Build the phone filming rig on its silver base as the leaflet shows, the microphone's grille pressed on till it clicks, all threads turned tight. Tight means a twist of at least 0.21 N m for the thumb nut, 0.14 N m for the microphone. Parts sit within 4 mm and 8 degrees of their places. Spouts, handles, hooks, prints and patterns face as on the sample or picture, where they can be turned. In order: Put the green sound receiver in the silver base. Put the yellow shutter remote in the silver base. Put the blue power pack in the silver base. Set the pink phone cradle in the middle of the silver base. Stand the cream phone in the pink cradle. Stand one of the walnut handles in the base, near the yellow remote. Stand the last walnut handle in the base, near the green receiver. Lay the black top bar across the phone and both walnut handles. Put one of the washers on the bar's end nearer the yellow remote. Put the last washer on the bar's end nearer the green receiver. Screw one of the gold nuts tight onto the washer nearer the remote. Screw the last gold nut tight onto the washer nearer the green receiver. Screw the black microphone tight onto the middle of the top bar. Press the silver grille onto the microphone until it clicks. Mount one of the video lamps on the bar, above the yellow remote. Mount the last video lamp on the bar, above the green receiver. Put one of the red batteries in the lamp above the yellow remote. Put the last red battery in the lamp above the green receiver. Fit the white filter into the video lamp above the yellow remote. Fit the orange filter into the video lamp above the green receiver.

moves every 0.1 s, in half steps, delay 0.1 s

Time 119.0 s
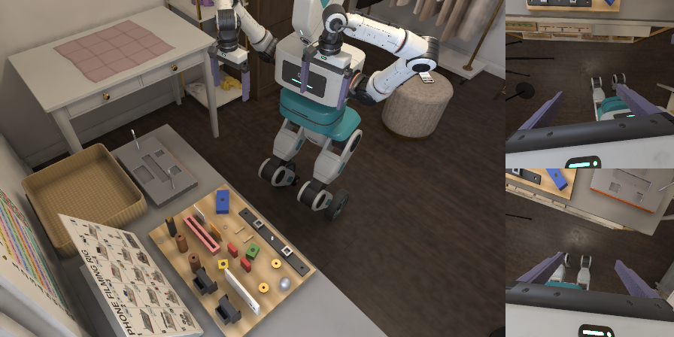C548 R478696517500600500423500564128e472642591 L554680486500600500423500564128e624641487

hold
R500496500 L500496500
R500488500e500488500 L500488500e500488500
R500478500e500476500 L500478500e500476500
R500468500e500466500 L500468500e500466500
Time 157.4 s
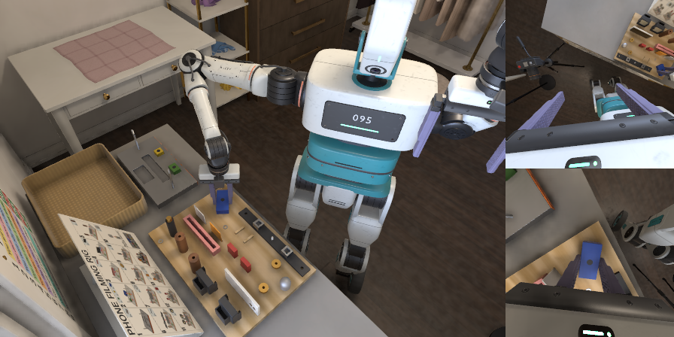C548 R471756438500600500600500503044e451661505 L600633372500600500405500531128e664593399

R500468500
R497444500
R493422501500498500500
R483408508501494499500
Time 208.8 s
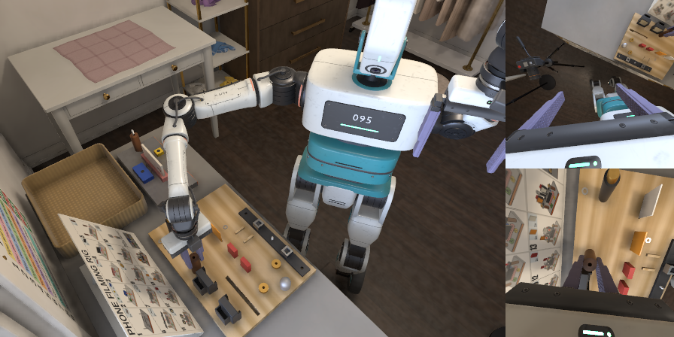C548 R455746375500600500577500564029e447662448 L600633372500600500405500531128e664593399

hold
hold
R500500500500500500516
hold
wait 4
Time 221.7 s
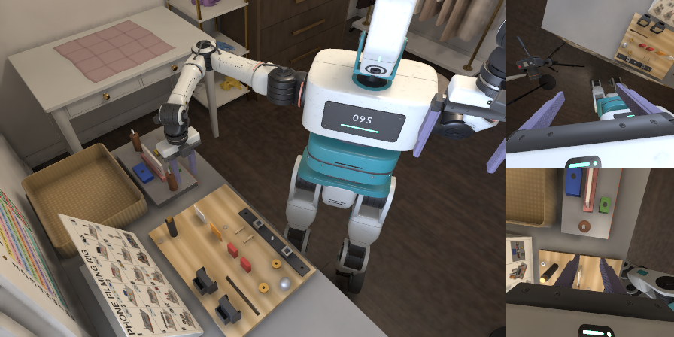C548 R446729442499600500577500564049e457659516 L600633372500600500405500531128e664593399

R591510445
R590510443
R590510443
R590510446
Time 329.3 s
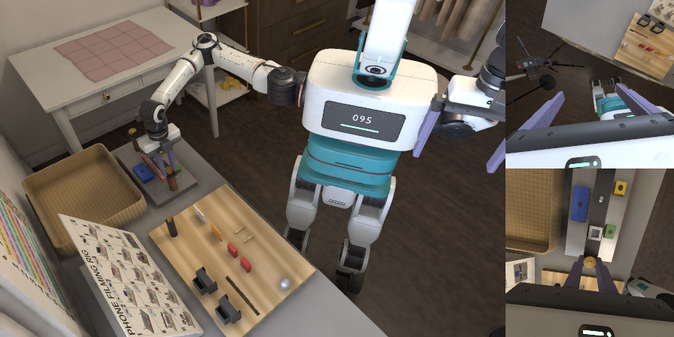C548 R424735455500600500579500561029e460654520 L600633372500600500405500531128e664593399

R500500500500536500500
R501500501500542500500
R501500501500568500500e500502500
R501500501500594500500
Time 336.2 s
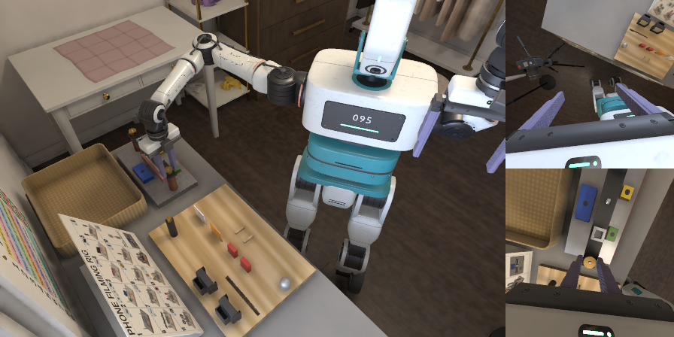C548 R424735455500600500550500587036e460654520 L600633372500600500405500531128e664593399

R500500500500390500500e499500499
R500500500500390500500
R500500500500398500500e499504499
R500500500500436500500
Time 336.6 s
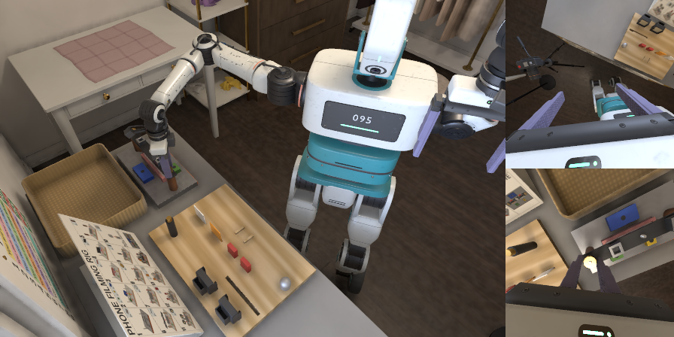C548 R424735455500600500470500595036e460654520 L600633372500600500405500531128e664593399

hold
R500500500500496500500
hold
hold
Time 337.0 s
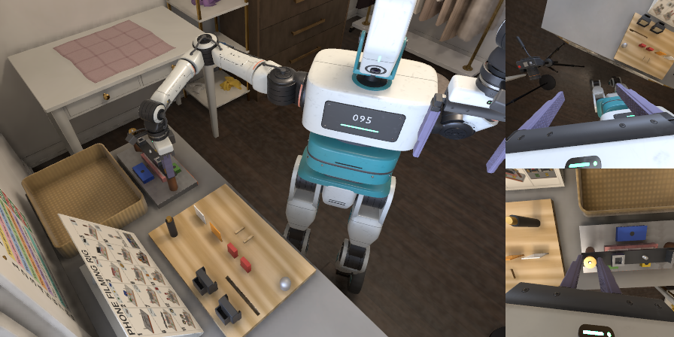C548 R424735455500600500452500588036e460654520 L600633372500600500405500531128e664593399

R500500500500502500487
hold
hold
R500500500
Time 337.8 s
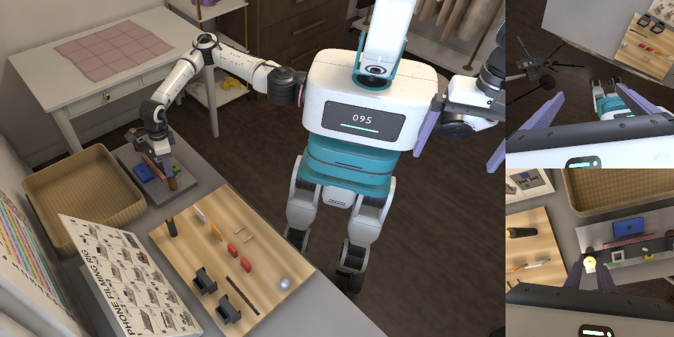C548 R424735455500600500485500599029e460654520 L600633372500600500405500531128e664593399

R500500500500610500500
R500500500500610500500e500500500
R500500500500610500500
R500500500500610500500e499504499
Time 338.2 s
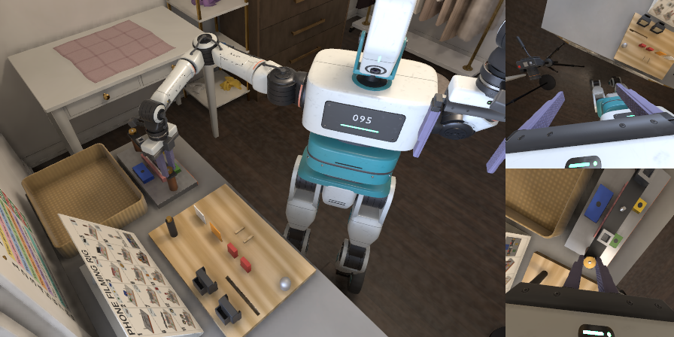C548 R424735455500600500563500578029e460654520 L600633372500600500405500531128e664593399

R500500500500610500500
R500500500500610500500
R500500500500610500500e499502499
R500500500500612500500
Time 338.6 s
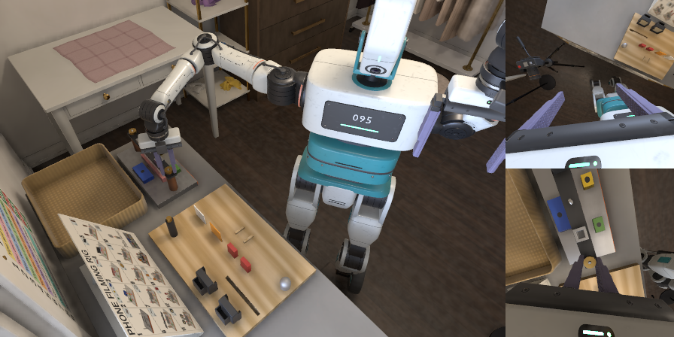C548 R424735455500600500600500506029e460654520 L600633372500600500405500531128e664593399

R500500500500612500500e499504499
R500500500500610500500
R500500500500610500500
R500500500500610500500e499502499
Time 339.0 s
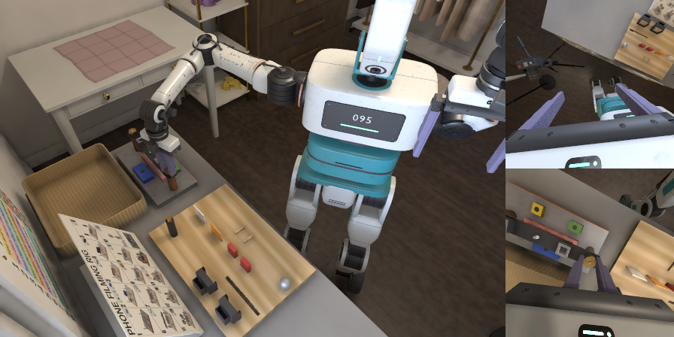C548 R424735455500600500571500429029e460654520 L600633372500600500405500531128e664593399

R500500500500610500500
R500500500500610500500e499504499
R500500500500610500500
R500500500500612500500
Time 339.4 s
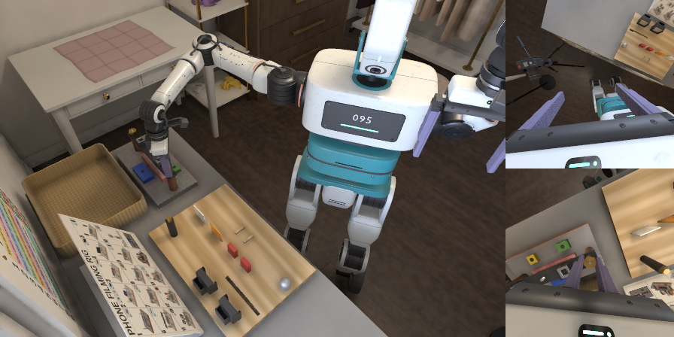C548 R424735455500600500495500400029e460655520 L600633372500600500405500531128e664593399

R500500500500612500500e501504504
R500500500500610500500
R500500500500610500500
R500500500500610500500e500500500
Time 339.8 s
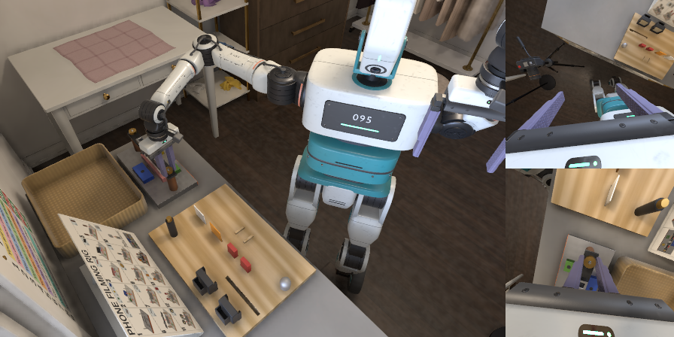C548 R424735455500600500429500429029e460655520 L600633372500600500405500531128e664593399

R500500500500610500500
R500500500500610500500e500502500
R500500500500604500500
R500500500500564500500
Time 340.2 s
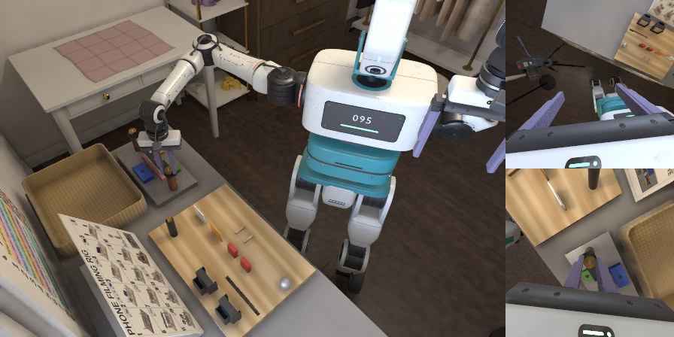C548 R424735455500600500401500514029e460655520 L600633372500600500405500531128e664593399

R500500500500522500500
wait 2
R500500500500500500510
R500500500500500500507
hold
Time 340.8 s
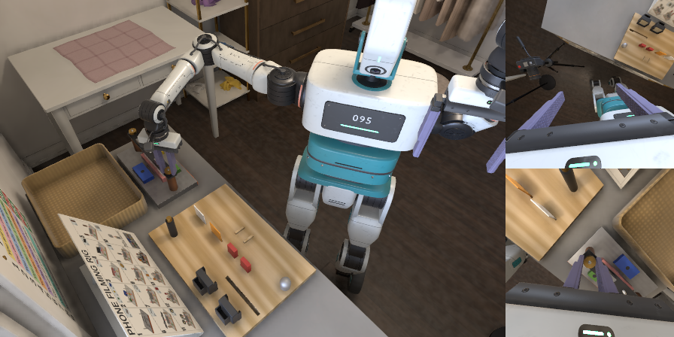C548 R424735455500600500403500523029e460654520 L600633372500600500405500531128e664593399

hold
hold
hold
R500500500500492500500
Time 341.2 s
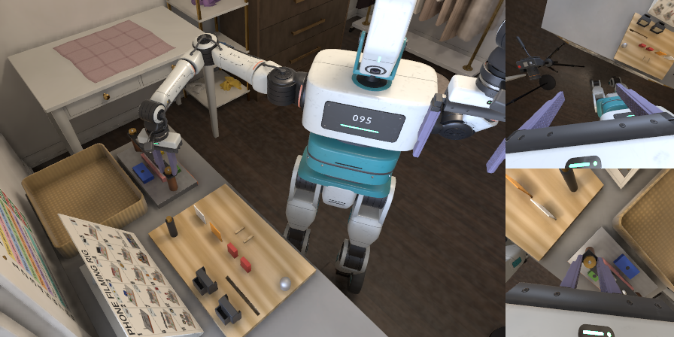C548 R424735455500600500403500523036e460654520 L600633372500600500405500531128e664593399

R500500500500454500500e501506504
R501500499500412500500
R500500500500394500500
R500500500500390500500e500500500
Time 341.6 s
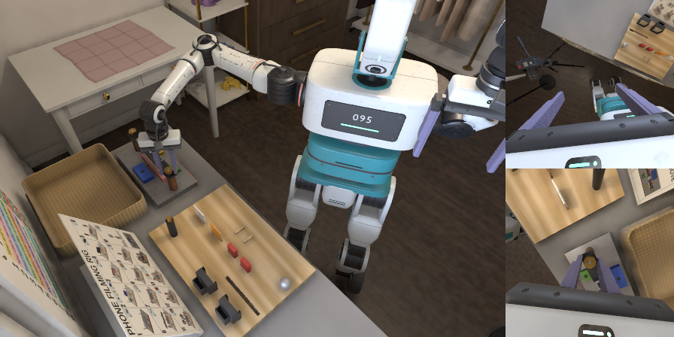C548 R424735455500600500405500469036e460654520 L600633372500600500405500531128e664593399

R500500500500390500500
R500500500500390500500e501504504
R500500500500390500500
R500500500500390500500
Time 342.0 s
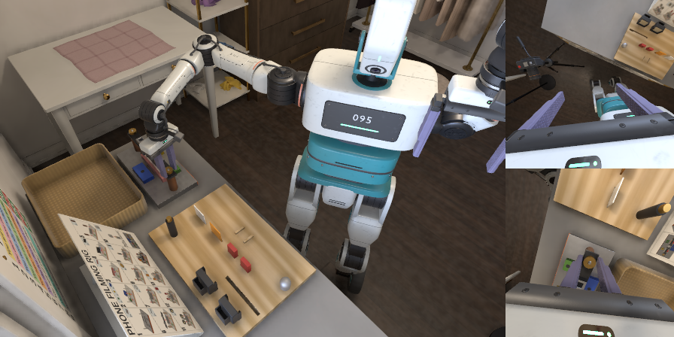C548 R424735455500600500459500409036e460655520 L600633372500600500405500531128e664593399

R500500500500388500500e500500500
R500500500500388500500
R500500500500390500500e500500500
R500500500500390500500
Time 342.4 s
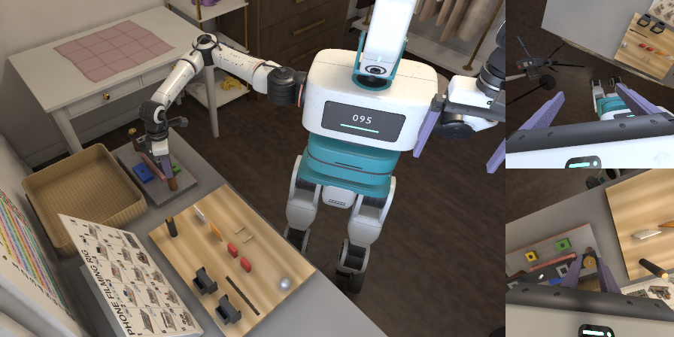C548 R424735455500600500541500409036e460654520 L600633372500600500405500531128e664593399

R500500500500390500500e500502500
R500500500500390500500
R500500500499390499500e500500500
R500500500499390499500
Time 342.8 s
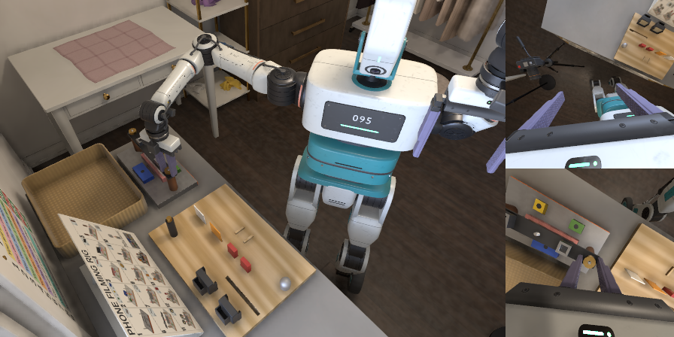C548 R424735455500600500595500470036e460654520 L600633372500600500405500531128e664593399

R500500500500390500500e500502500
R500500500500390500500
R500500500500390500500e500500500
R500500500500390500500
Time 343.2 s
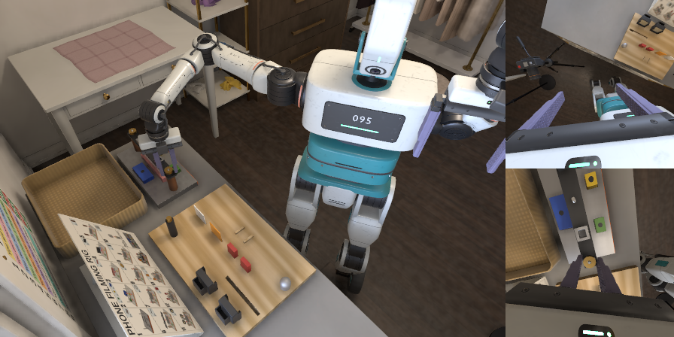C548 R424735455500600500586500550036e460654520 L600633372500600500405500531128e664593399

R500500500500390500500e499502499
R500500500500390500500
R500500500500390500500e499504499
R500500500500390500500
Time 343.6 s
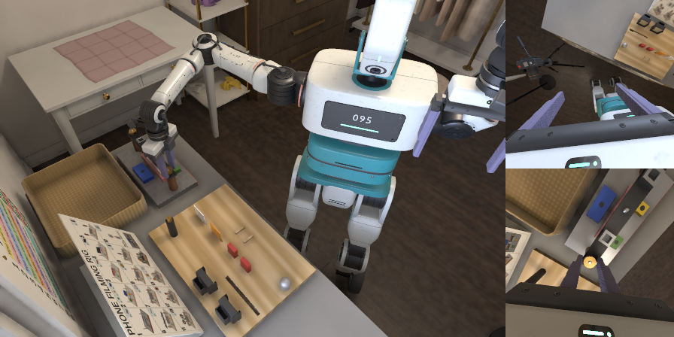C548 R424735455500600500521500598036e460654520 L600633372500600500405500531128e664593399

R500500500500390500500
R499500501500398500500e500498500
R500500500500436500500
R500500500500476500500
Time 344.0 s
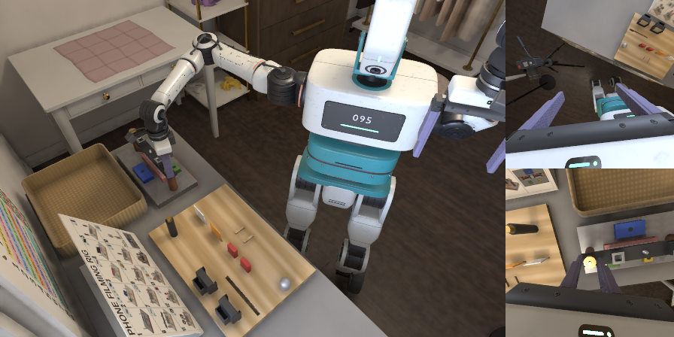C548 R424735455500600500454500589036e460654520 L600633372500600500405500531128e664593399

hold
hold
R500500500500502500487
hold
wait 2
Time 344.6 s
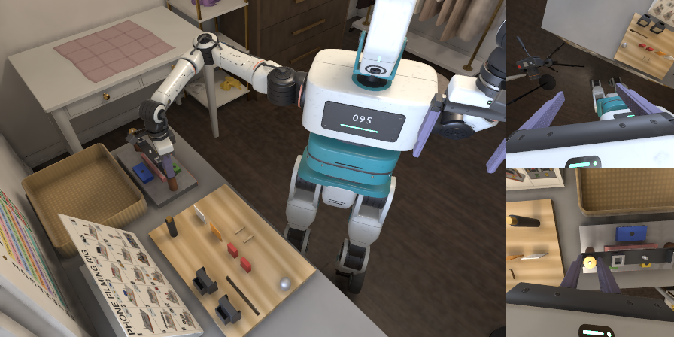C548 R424735455500600500452500588036e460654520 L600633372500600500405500531128e664593399

hold
hold
R500500500500508500491
R500500500500546500500
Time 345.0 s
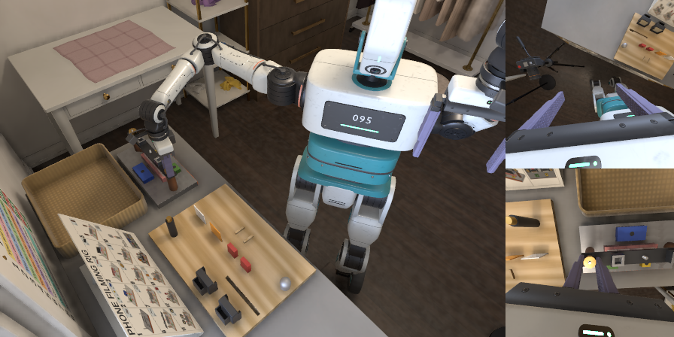C548 R424735455500600500454500589028e460654520 L600633372500600500405500531128e664593399

R500500500500588500500e499504499
R500500500500606500500
R500500500500610500500e499504499
R500500500500610500500
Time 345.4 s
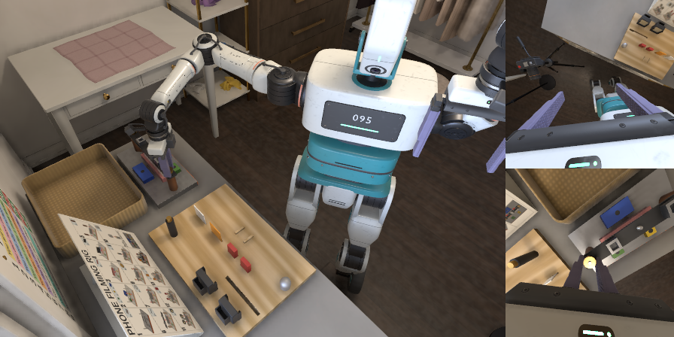C548 R424735455500600500516500599028e460654520 L600633372500600500405500531128e664593399

R500500500500610500500
R500500500500610500500e499502499
R500500500500610500500
R500500500500612500500e499504499
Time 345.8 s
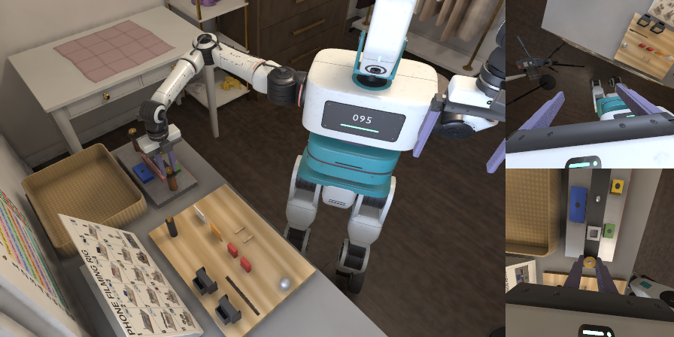C548 R424735455500600500589500546028e460654520 L600633372500600500405500531128e664593399

R500500500500612500500
R500500500500610500500
R500500500500610500500e499502499
R500500500500610500500
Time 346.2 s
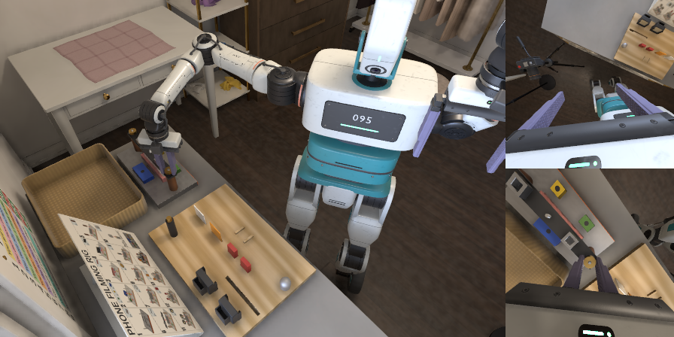C548 R424735455500600500593500464028e460654520 L600633372500600500405500531128e664593399

R500500500500610500500e500502500
R500500500500610500500
R500500500500610500500e501504504
R500500500500610500500
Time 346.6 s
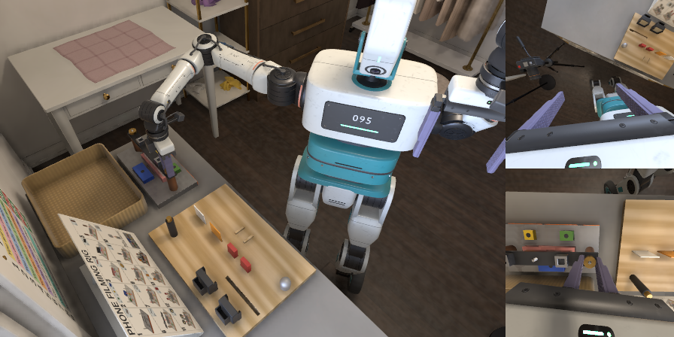C548 R424735455500600500536500407028e460655520 L600633372500600500405500531128e664593399

R500500500500612500500
R500500500500612500500e500502500
R500500500500610500500
R500500500500610500500e500502500
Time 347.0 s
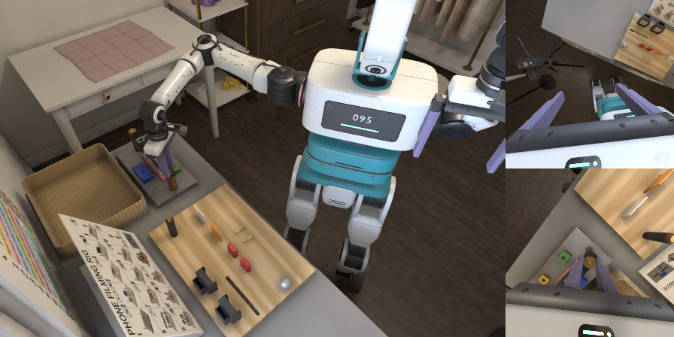C548 R424735455500600500464500407028e460655520 L600633372500600500405500531128e664593399

R500500500500610500500
R500500500500610500500e500502500
R500500500500610500500
R500500500500610500500e501504504
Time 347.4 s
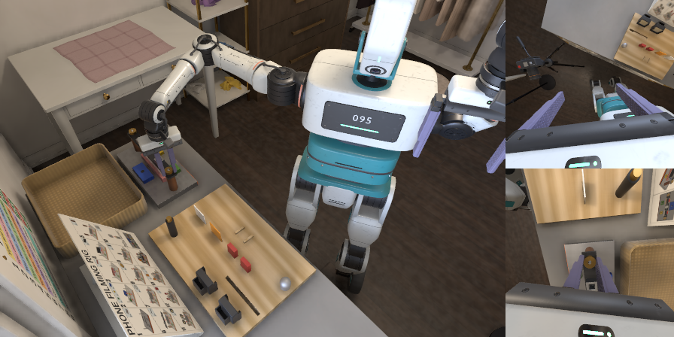C548 R424735455500600500403500474028e460655520 L600633372500600500405500531128e664593399

R500500500500604500500
R500500500500564500500
R500500500500522500500
hold
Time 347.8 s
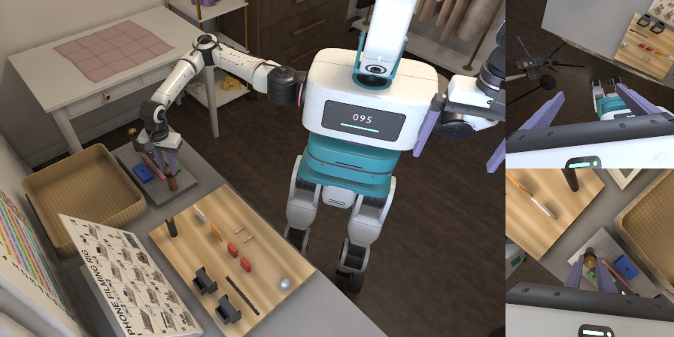C548 R424735455500600500403500523028e460655520 L600633372500600500405500531128e664593399

hold
R500500500500500500510
R500500500500500500508
hold
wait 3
